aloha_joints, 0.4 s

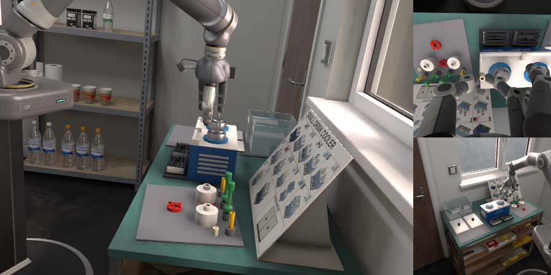R joints -33 34 -20 85 -6 75 -123, 628 217 218, -1 5 -100, -36 93 5, 9, tips 0 -17 176, 30 100 173, 0 15 178, -30 104 173. Torso joints 729. Base. Camera 1107 -781 507, -41 86 -31, 88 46 11
[-0.578, 0.586, -0.341, 1.487, -0.100, 1.308, -2.140, 0.06, 0.000, -0.017, 0.176, 0.030, 0.100, 0.173, 0.000, 0.015, 0.178, -0.030, 0.104, 0.173, 0.729, 0.000, 0.000, 0.000]

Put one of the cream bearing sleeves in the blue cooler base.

[-0.629, 0.663, -0.294, 1.364, -0.125, 1.359, -2.087, 0.00, 0.000, -0.012, 0.174, 0.030, 0.100, 0.173, 0.000, 0.006, 0.175, -0.030, 0.104, 0.173, 0.729, 0.000, 0.000, 0.000]
